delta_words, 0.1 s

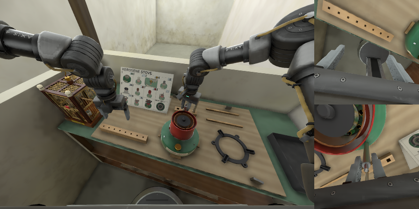R 167 454 423, 0 100 -1, -82 0 58, 23. L -190 391 308, 0 100 0, 100 0 -8, 97. Base. Head 0 45. Camera 652, 0 71 70, 100 0 0

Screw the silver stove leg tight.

R right 0 tipaway 0 close 22 L right 0 B500500500
